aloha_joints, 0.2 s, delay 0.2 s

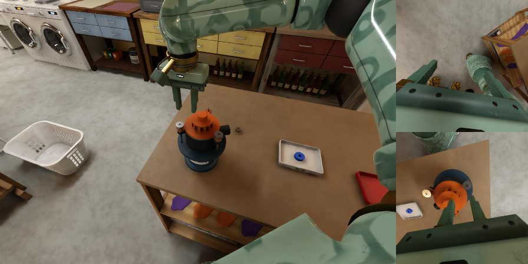R joints 116 31 -110 96 137 -96 129, 482 -147 261, 0 -1 -100, 64 76 -1, 34. L joints 131 71 -107 104 154 -132 81, 404 402 357, 0 0 -100, 0 -100 0, 110. Torso joints 388. Base. Head -23 48. Camera 122 -30 573, 61 -26 -74, -39 -92 0
[2.291, 1.245, -1.865, 1.815, 2.689, -2.307, 1.421, 1.00, 2.028, 0.543, -1.922, 1.675, 2.386, -1.682, 2.259, 0.31, 0.388, 0.000, 0.000, 0.000, -0.400, 0.840]

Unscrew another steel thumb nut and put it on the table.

[2.291, 1.246, -1.865, 1.815, 2.689, -2.307, 1.420, 1.00, 2.035, 0.471, -1.977, 1.677, 2.360, -1.576, 2.531, 0.31, 0.388, 0.000, 0.000, 0.000, -0.400, 0.840]
